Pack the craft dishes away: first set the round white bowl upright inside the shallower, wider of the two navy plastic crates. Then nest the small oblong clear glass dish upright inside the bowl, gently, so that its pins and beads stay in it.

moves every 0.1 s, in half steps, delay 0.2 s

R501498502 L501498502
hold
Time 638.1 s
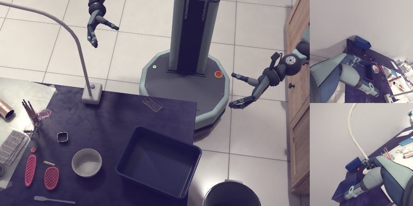C560 R461790490567506426426499433080t513490603i518589604m503590605r489590602e428740577 L567778424403516518512469594081t513510603i518411604m503411605r489410602e649718481

Ri501500500r500491501
Rm501500500r500464495
Ri502500500m502500500r502446473
Rr502456456
Rr502479460
hold
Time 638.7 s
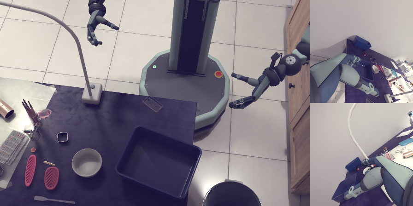C560 R461789490567506426426500433080t513490603i519589604m504590605r489554597e428740576 L567778424403516518512469594081t513510603i518411604m503411605r489410602e649718481

hold
Rr500500497
R501502502 L502502503
R501510502e501512502 L502510503e499512498
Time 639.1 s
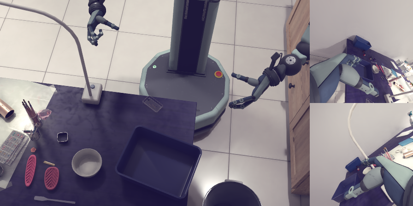C560 R461790490567506426426500433080t513489603i520589604m505590605r491533557e428740576 L567778424403516518512469594081t513510603i518411604m503411605r489410602e649718481

R500522503e499522498 L501522502e499524498
R500532503e499534498 L501532502e499536498
R501540502e501544502 L501540502e499544498
R501550502e506552508 L501548502e498550497
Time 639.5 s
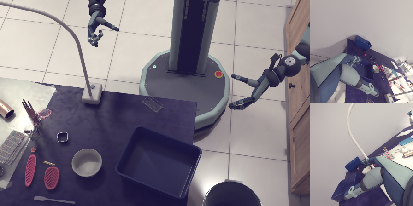C560 R461792490567506426426500433080t513489603i520589604m505590605r491533555e428743577 L567781424403516518512469594081t513510603i518411604m503411605r489410602e649721481

R501546502e507550510 L501546502e497546495
R502536503e502540503 L501538502e496538498
R502538503e500540500 L500538503e499540498
R501538502e500542500 L500538503e499540498
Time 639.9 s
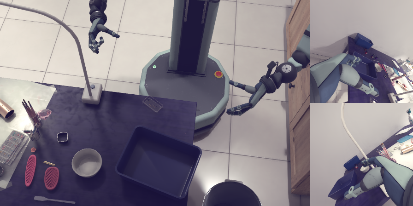C560 R461802490567505426426500433080t513489603i520589604m505590605r491533555e429753578 L567791424403516518512469594081t513510603i518411604m503411605r489410602e648730481

R500540500e500542500 L501540502e499542498
R501538502e499540498 L501538502e500540500
R501538502e499540498 L501540502e500542500
R501540502e500542500 L502542503e499544498
